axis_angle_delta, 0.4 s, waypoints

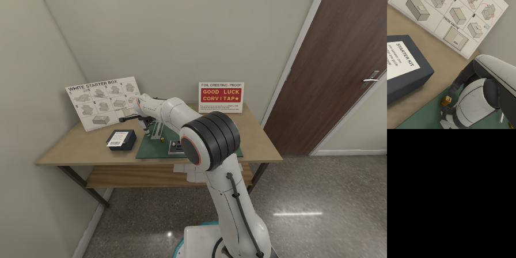R 663 424 47, 2 1 -100, 91 41 3, 18, tips 21 39 176, 22 94 178, 9 62 106, -14 57 94, -31 55 84. Base. Head -3 40. Camera 27 154 590, 77 -3 -64, -4 -100 0

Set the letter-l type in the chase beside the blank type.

position: 0.0 0.0 -0.2; rotation: 0.07 -0.93 0.37 0.1; gripper: 1.3; thumb: 0.0 0.5 0.0; index: 0.0 -0.7 0.0; middle: 0.0 0.0 -0.1; ring: 0.0 0.0 0.0; little: 0.0 0.1 0.0
base: 0.0 0.0 0.0
